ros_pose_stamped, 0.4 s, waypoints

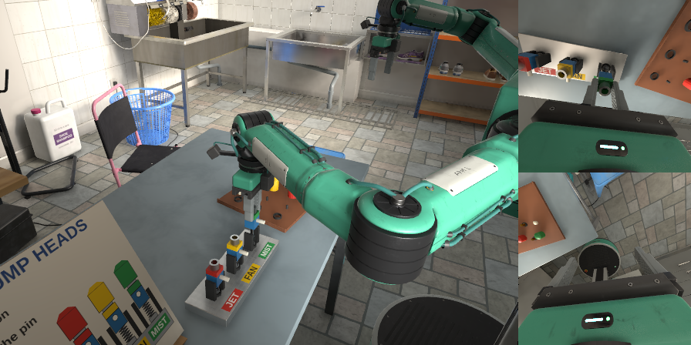R 549 -171 317, 0 0 -100, 0 -100 0, 110. L 495 520 129, 0 0 -100, 28 -96 0, 25. Camera 30 1045 642, 56 -66 -50, -75 -66 3
right_pose: {position: {x: 0.5486, y: -0.1707, z: 0.3173}, orientation: {x: 1.000, y: 0.000, z: -0.001, w: 0.001}}
right_gripper: {position: 0.1100}
left_pose: {position: {x: 0.4949, y: 0.5200, z: 0.1290}, orientation: {x: 0.990, y: 0.142, z: -0.002, w: 0.000}}
left_gripper: {position: 0.0252}

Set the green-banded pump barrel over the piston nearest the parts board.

right_pose: {position: {x: 0.5490, y: -0.1709, z: 0.3171}, orientation: {x: 1.000, y: 0.000, z: -0.001, w: 0.000}}
left_pose: {position: {x: 0.4953, y: 0.5182, z: 0.1294}, orientation: {x: 0.990, y: 0.142, z: -0.003, w: 0.001}}
left_gripper: {position: 0.0212}
